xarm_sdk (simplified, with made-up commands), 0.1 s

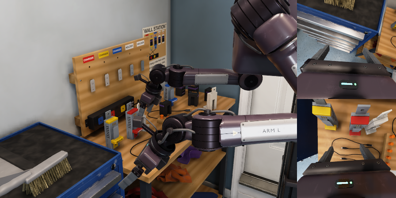R 510 -173 165, 35 -6 -93, -11 -99 2, 85. L 364 304 218, 65 -1 -76, 0 -100 1, 110. Base. Camera 68 941 719, 33 -87 -37, -94 -34 -3
right.set_servo_cartesian([510.2, -172.5, 165.3, 178.6, -20.8, -5.9])
right.set_gripper_position(657)
left.set_servo_cartesian([364.0, 303.6, 218.2, 179.0, -40.3, 0.7])
left.set_gripper_position(850)
base.move(0.0, 0.0, 0.0)

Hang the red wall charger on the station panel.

right.set_servo_cartesian([525.6, -193.0, 165.7, 178.8, -29.3, -8.5])
left.set_servo_cartesian([364.1, 303.5, 218.1, 179.1, -40.3, 0.6])
